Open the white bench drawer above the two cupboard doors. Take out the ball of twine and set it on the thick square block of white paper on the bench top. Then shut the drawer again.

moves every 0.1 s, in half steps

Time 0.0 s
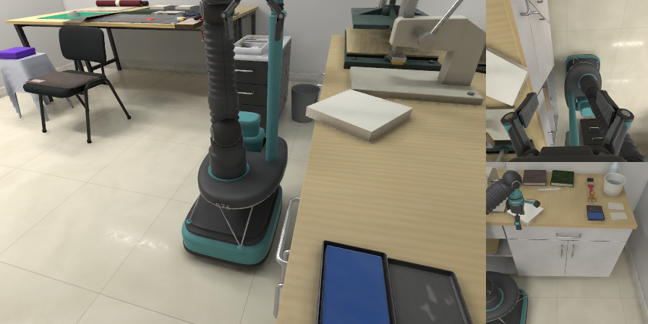C535 R506530413500600500405500530096e482522493

R500500500500500500460
R499508492498500496460
R499520477498500490460
R498538460495500482500
R499552446493500475500
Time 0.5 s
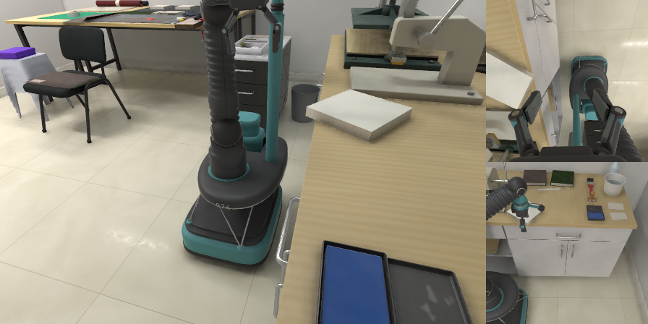C535 R506536407510599497405510530078e482522493

R499560435490500472460
R498564429490500469466
R498566429488500468500
R498566429488502468500
R498566429488502468500
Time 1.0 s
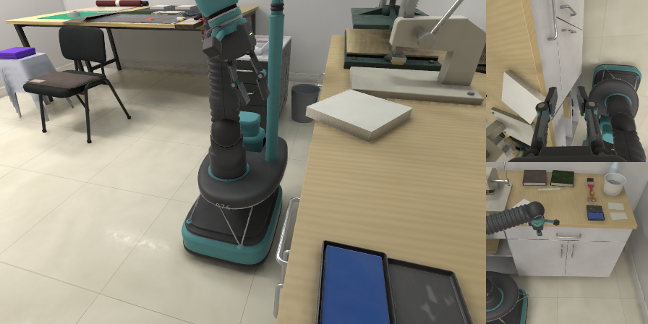C535 R506552390535593489411536528035e483522490

R497568428489500467500
R497566428488500468500
R497566428488500468500
R498566429488500468500
R498568429491502468500
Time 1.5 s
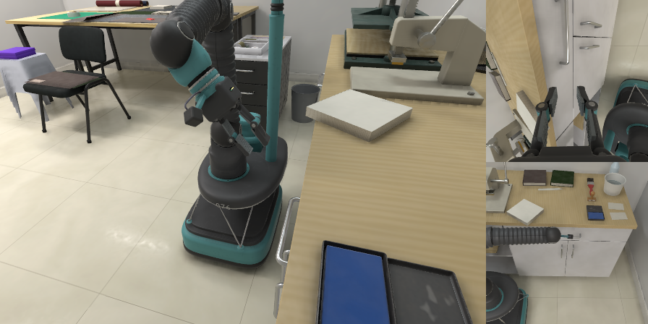C535 R505572369563575481428566522035e481523478

R497564431490502469500
R497560434490500469500
R499550446491500476500
R499536462493502483500
R500518479496502489500
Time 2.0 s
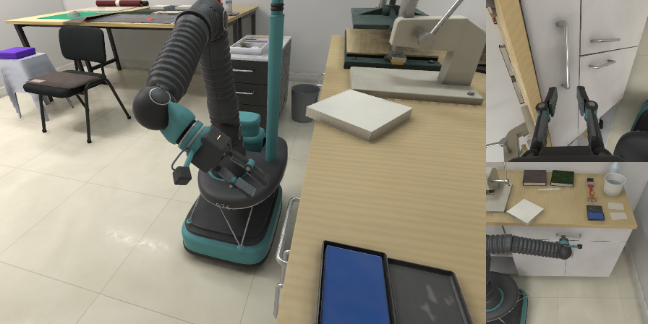C535 R504585355577558475445581518035e477526461

R499508492498500496500
hold
R500500500
hold
R510508495
R524518491
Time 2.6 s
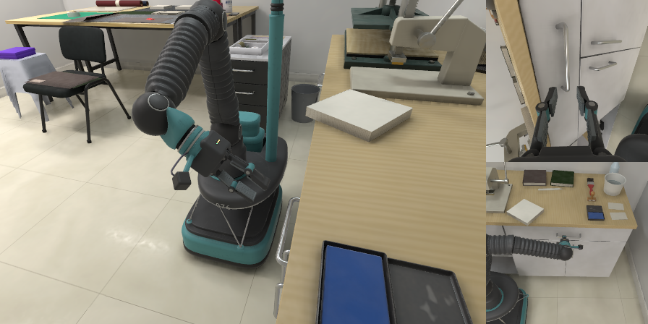C535 R504586354578557475445582517035e477527460

R537530485
R546536482500502500500
R544536483
R537528488500502500465
R531524490
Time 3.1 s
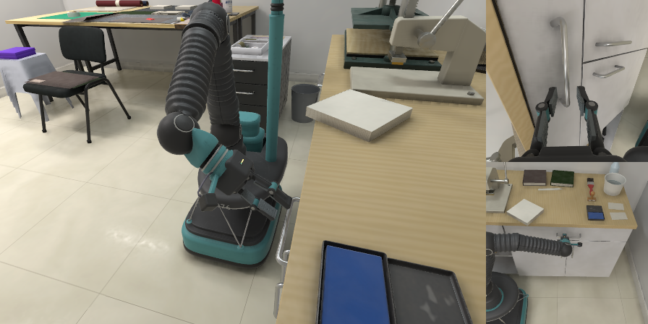C535 R516595350578558475445582518035e479528455

R526520491
R518514495
R507506498
hold
R500500500
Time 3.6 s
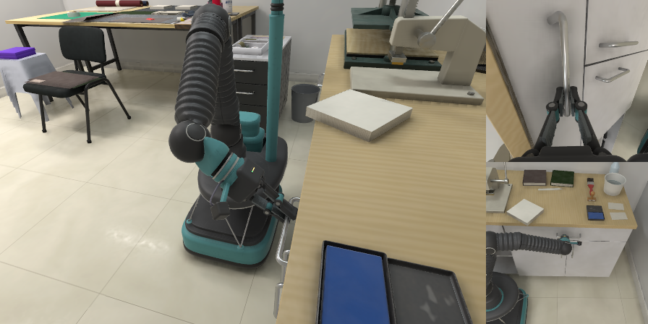C535 R520598348578558474445582517009e480529453

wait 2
R496500502
R481500507
R460500512
R436500521
R421500526
